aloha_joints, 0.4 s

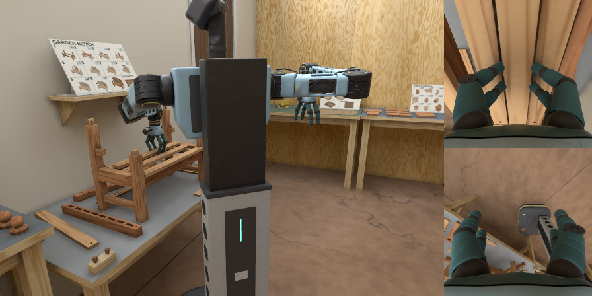R joints 91 130 -80 134 -83 98 4, 218 -470 411, 0 0 -100, -100 0 0, 112, tips 19 -66 131, 19 66 131, -19 66 131, -19 -66 131. L joints 67 20 -67 49 -115 86 70, 605 203 235, 0 0 -100, 71 71 0, 38, tips 19 27 130, 19 -28 131, -19 -27 130, -19 27 131. Torso joints 714. Base. Camera -915 273 648, 92 -27 -27, -29 -96 -3
[1.167, 0.357, -1.169, 0.852, -2.015, 1.502, 1.220, 0.34, 0.019, 0.027, 0.130, 0.019, -0.028, 0.131, -0.019, -0.027, 0.130, -0.019, 0.027, 0.131, 1.583, 2.276, -1.392, 2.343, -1.446, 1.709, 0.076, 1.00, 0.019, -0.066, 0.131, 0.019, 0.066, 0.131, -0.019, 0.066, 0.131, -0.019, -0.066, 0.131, 0.714, 0.000, 0.000, 0.000]

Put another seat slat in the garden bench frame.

[1.161, 0.354, -1.172, 0.844, -2.018, 1.494, 1.218, 0.21, 0.019, 0.009, 0.124, 0.019, 0.002, 0.119, -0.019, 0.001, 0.119, -0.019, -0.001, 0.119, 1.583, 2.276, -1.392, 2.343, -1.446, 1.709, 0.076, 1.00, 0.019, -0.066, 0.131, 0.019, 0.066, 0.131, -0.019, 0.066, 0.131, -0.019, -0.066, 0.131, 0.715, 0.000, 0.000, 0.000]
